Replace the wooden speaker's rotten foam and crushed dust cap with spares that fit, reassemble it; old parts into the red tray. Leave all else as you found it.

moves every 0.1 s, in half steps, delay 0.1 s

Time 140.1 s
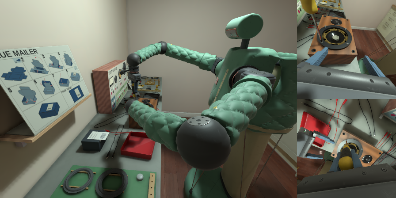C523 R475585488501600500449500586029e535517599 L495615468530553579594500465110e533551315

R503490501501588502500e497484488
R503494501501604502500e498478485
R504496502498608501500
R502496503498610501500e498486489
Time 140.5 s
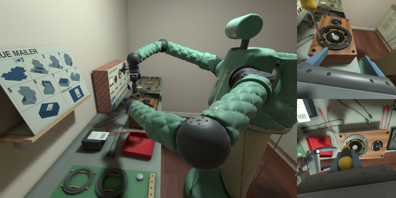C523 R476585488500600500510500600029e536513598 L495614468530553579594500465110e534551315

R502498503500608500500
R502496503500608500500e497480483
R502496503498610501500
R503496501498612501500
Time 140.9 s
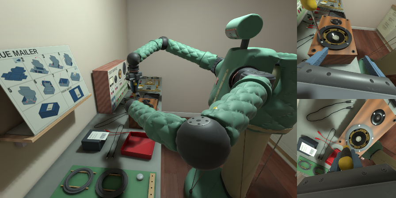C523 R475585488500600499586500551029e538505597 L495614468530553579594500465110e533551315

R504496500500612500500e498476480
R504496502500612500500
R504496502501608502500
R504498502500608500500e497474476
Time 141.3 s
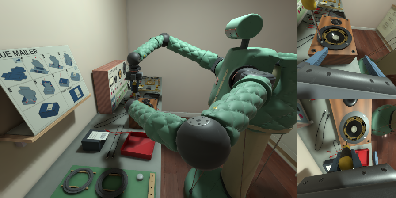C523 R476585488500600500598500480029e539500595 L495614468530553579594500465110e533551315

R503496501500610500500
R504496502500610500500
R504496502501608502500e500472472
R504496502501610502500
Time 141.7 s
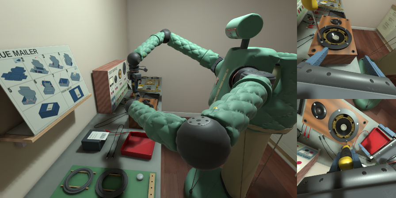C523 R476585488500600500551500414029e540492592 L495614468530553579594500465110e533551315

R503496501501614502500e500466465
R503496501498616501500
R503496501498614501500e502464460
R502496503500614500500
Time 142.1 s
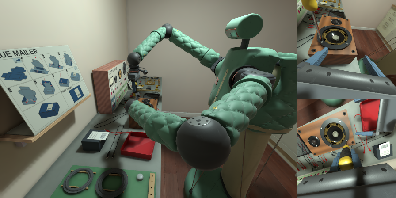C523 R476585488500600500457500410029e544480584 L495614468530553579594500465110e533551315

R503496501500616500500
R503498501500602500500
R502506503500558500500
R502512503500518500500
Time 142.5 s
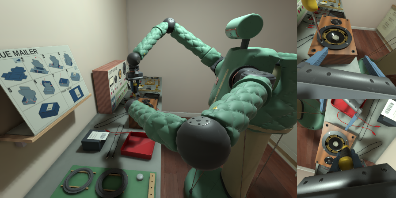C523 R476585488500600501409500458029e546472577 L495614467530553579594500465110e533551315

hold
R504502502500484500500
R504502502500440500500e478536511
R504502502502402499500
